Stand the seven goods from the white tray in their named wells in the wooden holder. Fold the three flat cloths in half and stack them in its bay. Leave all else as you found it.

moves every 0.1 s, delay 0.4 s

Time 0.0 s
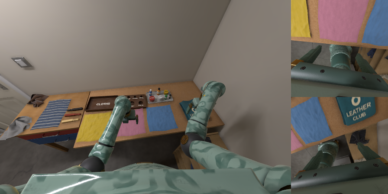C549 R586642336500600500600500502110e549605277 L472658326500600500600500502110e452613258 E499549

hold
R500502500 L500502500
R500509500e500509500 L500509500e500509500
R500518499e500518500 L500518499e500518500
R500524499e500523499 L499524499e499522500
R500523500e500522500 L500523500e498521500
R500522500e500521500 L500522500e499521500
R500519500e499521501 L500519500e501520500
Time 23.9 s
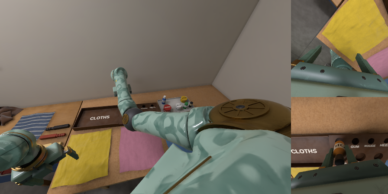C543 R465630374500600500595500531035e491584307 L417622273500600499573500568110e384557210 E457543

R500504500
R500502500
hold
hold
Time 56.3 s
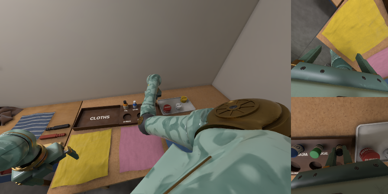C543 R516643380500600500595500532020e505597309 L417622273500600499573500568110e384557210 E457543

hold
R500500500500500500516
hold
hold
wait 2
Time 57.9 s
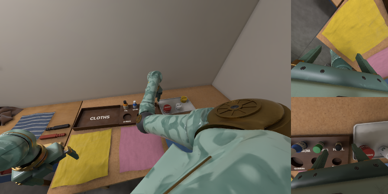C543 R518635380500600500595500532076e504595310 L417622273500600499573500568110e384557210 E457543

R535503491
R526508493
R517513496
R509517498
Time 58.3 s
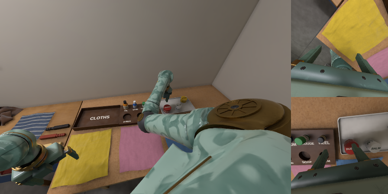C543 R534633375500600500595500532076e505595311 L417622273501600499573500568110e384557210 E457543

R503518499
R501516499
R500513500
R500510500
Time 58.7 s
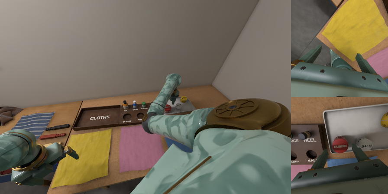C543 R544638373500600500595500532076e510598311 L417622273501600499573500568110e384557210 E457543

R500506500
hold
hold
hold
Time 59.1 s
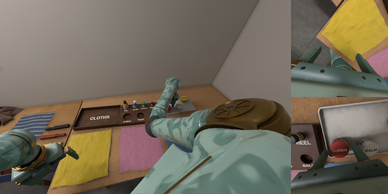C543 R545644373500600500595500532076e513602309 L417622273500600499573500568110e384557210 E457543

R500500500500500500495
hold
R500499499500500500495
hold
R500499500500500500495
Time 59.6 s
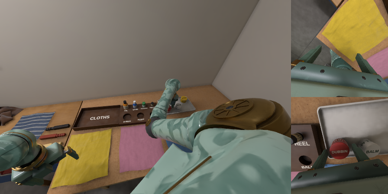C543 R544646373500600500595500532074e514603308 L417622273500600499573500568110e384557210 E457543

R501500500
R501500500500500500495
hold
R500500500500500500495
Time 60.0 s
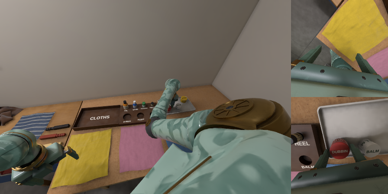C543 R544646373500600500595500532061e514603308 L417622273500600499573500568110e384557210 E457543

hold
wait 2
Re506504498
Re513509496
Re516511495
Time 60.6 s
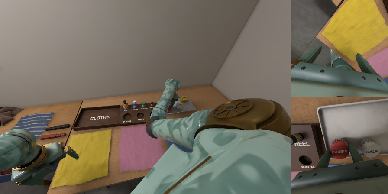C543 R544646373500600500595500532057e514603309 L417622273500600499573500568110e384557210 E457543

R501497500e513508497
R501492500
R500485499
R499477499
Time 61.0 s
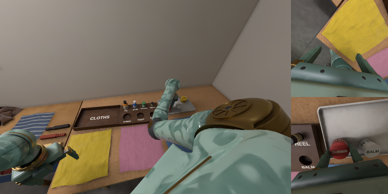C543 R544646373500600500595500532057e516605308 L417622273501600499573500568110e384557210 E457543

R494474495
R484478488
R474486481
R466494476500500500500
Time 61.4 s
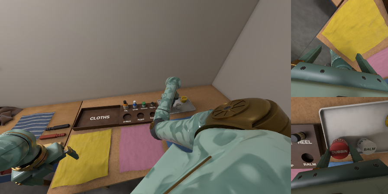C543 R544641373500600500595500532057e519606308 L417622273500600499573500568110e384557210 E457543

R460498477
R458500481
R456500486
R454499491e496503482
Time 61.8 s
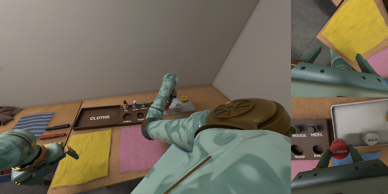C543 R536633367500600501595500532057e509601306 L417622273500600499573500568110e384557210 E457543

R453499493e508510488
R453499494500500501500e514512494
R453500494
R454500494
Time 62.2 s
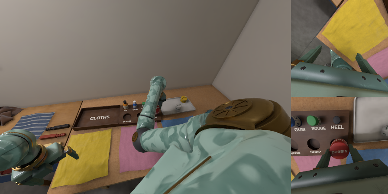C543 R514633359501600500595499532057e500602292 L417622273500600499573500568110e384557210 E457543

R455500494e506503504
R458499495
R464499496
R467499496
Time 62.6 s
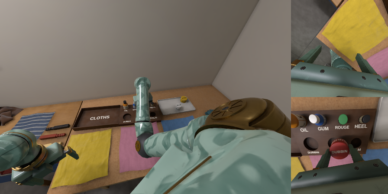C543 R496633357501600500595499532057e504605290 L417622273500600499573500568110e384557210 E457543

R473500497
R479502498501500501500
R486505499
R493508499
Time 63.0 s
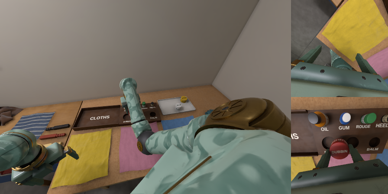C543 R478633354501600500595499532057e505605293 L417622273500600499573500568110e384557210 E457543

R498509500
R500508500
hold
R501501499
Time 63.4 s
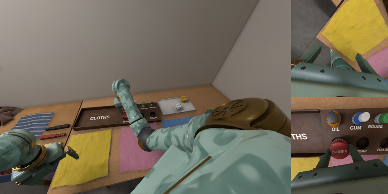C543 R470635353500600500595499531057e506604296 L417622273500600499573500568110e384557210 E457543

hold
hold
R500499500
R500500500
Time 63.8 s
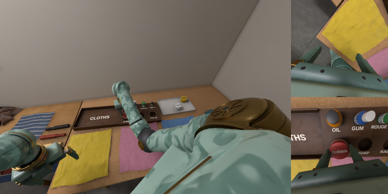C543 R470638353500600501595500531057e506605295 L417622273500600499573500568110e384557210 E457543

R500502499
R501502499
R501501499
R501501499
hold
R500499500
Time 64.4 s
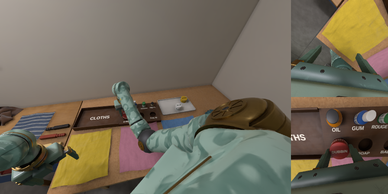C543 R470639353500600500595500532057e506605294 L417622273500600499573500568110e384557210 E457543

hold
hold
R500502500
R500504500
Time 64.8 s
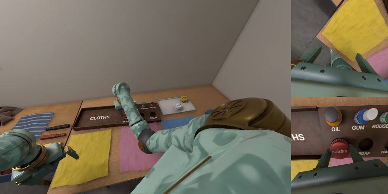C543 R470639353500600501595500531057e506605294 L417622273500600499573500568110e384557210 E457543

R500505499
R501506499
R501507500
R500507500
R500505500
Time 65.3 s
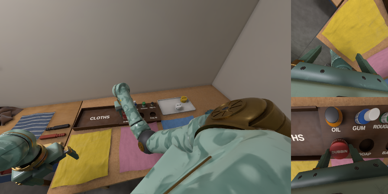C543 R470641353500600500595500531057e506605294 L417622273500600499573500568110e384557210 E457543

R500504500
hold
R500501499
hold
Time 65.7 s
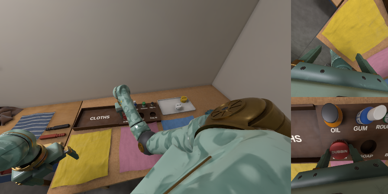C543 R470644353500600500595500531057e506606293 L417622273500600499573500568110e384557210 E457543

hold
hold
R501500500500500500511
hold
hold
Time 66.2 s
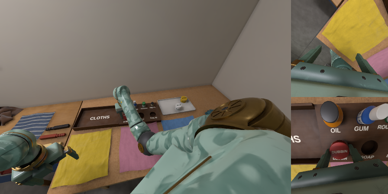C543 R470645353500600501595500531057e506606292 L417622273500600499573500568110e384557210 E457543

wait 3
R500494499
R500488499
R500479500
R502471501
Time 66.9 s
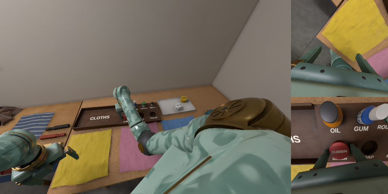C543 R470645353500600501595500531068e506606292 L417622273500600499573500568110e384557210 E457543

R509469504e493493506
R518473507e481488496
R530484511499500500500e480488493
R541496514
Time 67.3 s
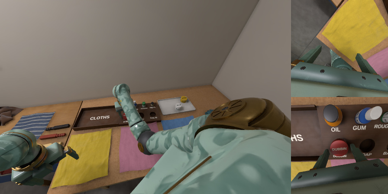C543 R470640353500600501595500532068e506605293 L417622273500600499573500568110e384557210 E457543

R546500517
R547500518e498495508
R546500518e499494511
R546500517e504496515
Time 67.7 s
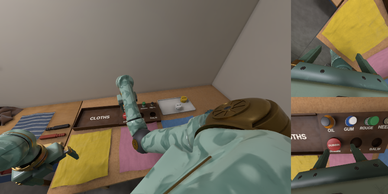C543 R478629356499600501595501531068e500601293 L417622273501600499573500568110e384557210 E457543

R547500518500500499500e503494518
R547501518e504493520
R546500518e505492522
R546499518e509492524
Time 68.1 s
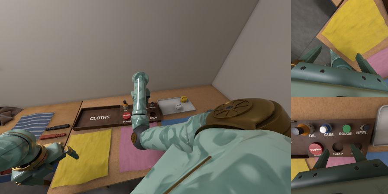C543 R500629365499600500595501532068e501599298 L417622273501600499573500568110e384558210 E457543

R546500517e510490526
R546500518500500499500e515492526
R546500518
R546499518
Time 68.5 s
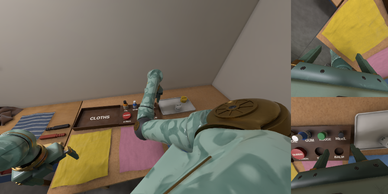C543 R518629372499600500595501532068e502597305 L417622273501600499573500568110e384557210 E457543

R546499518
R545500518500500500500
R545500517
R545499517
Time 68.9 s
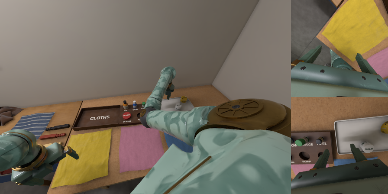C543 R538629380500600500595500532068e509593317 L417622273501600499573500568110e384557210 E457543

R546499518
R545500518
R540502516
R533506513
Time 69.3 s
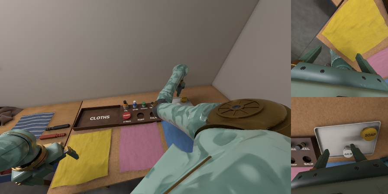C543 R558629388500600499595501532068e523591327 L417622273500600499573500568110e384557210 E457543

R522513509
R511520505
R504523501
R501523500
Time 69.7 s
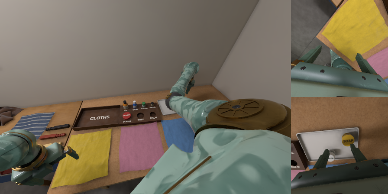C543 R577630396500600499595501532068e540587335 L417622273500600499573500568110e384557210 E457543

R500520500
R500515500
R500511499
R499507499
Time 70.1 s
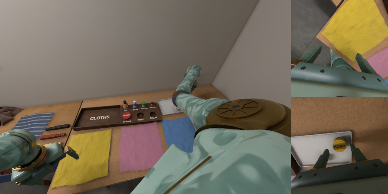C543 R584638398500600499595501532068e547585336 L417622273500600499573500568110e384557210 E457543

R499503500
hold
hold
hold
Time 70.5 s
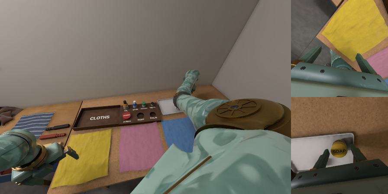C543 R584645398500600499595500531068e548587336 L417622273500600499573500568110e384557210 E457543

R501499499500500500495
hold
R500500500500500500495
hold
R500499500500500500495
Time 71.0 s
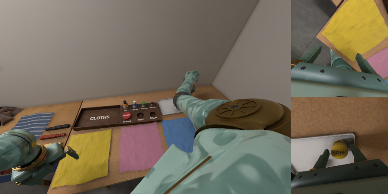C543 R584646398500600500595500531068e548587336 L417622273500600499573500568110e384557210 E457543

hold
R500499499500500500495
hold
R500500500500500500495
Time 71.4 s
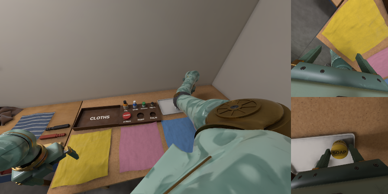C543 R584646398500600500595500531059e548587336 L417622273500600499573500568110e384557210 E457543

hold
R501500500500500500495
hold
hold
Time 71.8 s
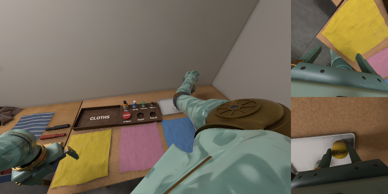C543 R584646398500600499595500531049e548587335 L417622273500600499573500568110e384557210 E457543

hold
Re496498501
Re488490507
Re485483510
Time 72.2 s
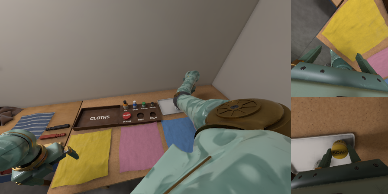C543 R584646398500600499595500531049e548587336 L417622273500600499573500568110e384557210 E457543

Re486479511
R500500499e487476512
Re490474512
Re494474511
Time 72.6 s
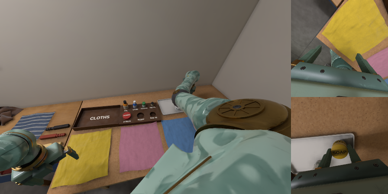C543 R584646398500600500595500531049e546584337 L417622273500600499573500568110e384557210 E457543

Re498474510
Re501474509
R500497500500499500500e501479507
R500492500e499486504
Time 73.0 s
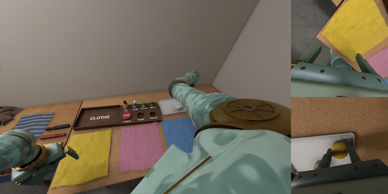C543 R584646398500600500595500531049e541574342 L417622273500600499573500568110e384557210 E457543

R500483500
R499475499
R497471496
R491470493
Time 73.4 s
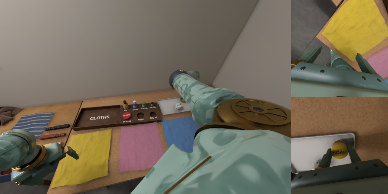C543 R584645398500600500595500532049e541564346 L417622273500600499573500568110e384557210 E457543

R480478488
R469490481
R462497476
R460499474
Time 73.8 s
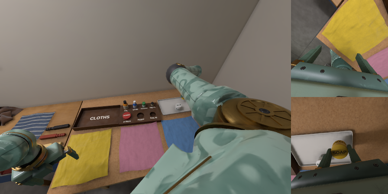C543 R583635397500600500595500532049e536557347 L417622273500600499573500568110e384557210 E457543

R460500474e459491483
R461501475e462491481
R460500475e463493478
R460500474e464495475
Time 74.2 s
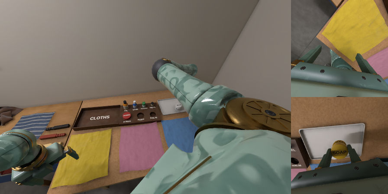C543 R569630389500600500595500532049e520550344 L417622273500600499573500568110e384557210 E457543

R460500475e466496473
R461500475e468496471
R460500475500500500500e469496469
R460500477e471497467
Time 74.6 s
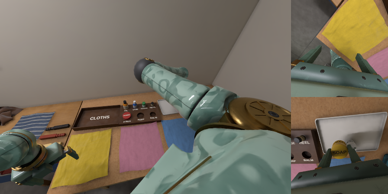C543 R551630378500600500595500532049e502547336 L417622273500600499573500568110e384557210 E457543

R459500480e474498466
R457500484e479495469
R456500487e485485476
R457499489e491471483
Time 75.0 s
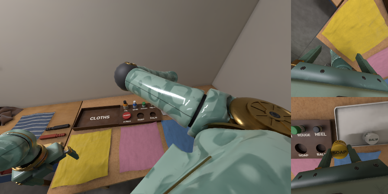C543 R534631367500600501595499532049e488545323 L417622273500600499573500568110e384557210 E457543

R459499490e497464490
R462499490e502467496
R467500492e502475496
R472501493e501484496
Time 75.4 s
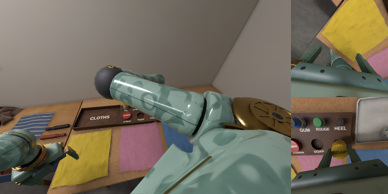C543 R514631361500600500595500532049e478542309 L417622273500600499573500568110e384557210 E457543

R480506495e501495500
R488511497e500505502
R495514498e499510502
R499513499e500508503
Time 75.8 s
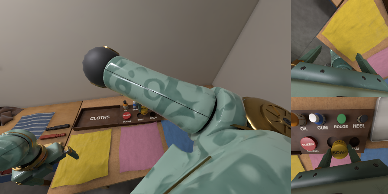C543 R498631357500600500595500532049e478529306 L417622273500600499573500568110e384557210 E457543

R500510500
R501507500
R501504500
hold
